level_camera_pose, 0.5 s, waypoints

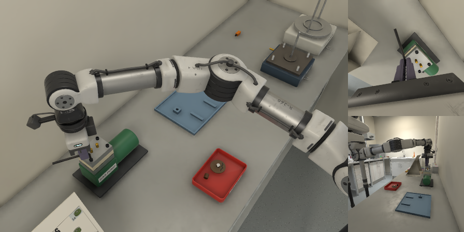R -215 697 480, 1 100 0, -33 1 94, 4. Base. Camera 866, 2 75 66, 100 -3 0
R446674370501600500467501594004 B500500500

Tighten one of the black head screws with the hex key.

R446674371501600500499500600000
